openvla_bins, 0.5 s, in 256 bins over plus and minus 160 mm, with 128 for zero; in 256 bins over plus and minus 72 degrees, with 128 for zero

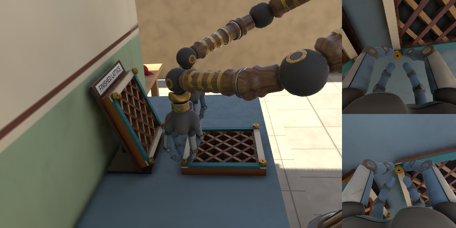R 87 28 1427, 9 90 42, 39 36 -85, 40, tips 0 -30 179, 29 0 179, 0 30 179, -30 0 179. L 50 145 1177, 10 90 42, 88 -28 39, 39, tips 0 29 179, 30 0 179, 0 -30 179, -30 0 179. Base. Camera 713, -9 -90 -42

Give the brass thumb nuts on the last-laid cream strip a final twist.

128 128 128 128 128 128 52 128 128 128 128 128 128 128 128 128 128 128 128 125 129 129 127 122 126 51 128 128 128 128 128 128 128 128 128 128 128 128 128 128 128
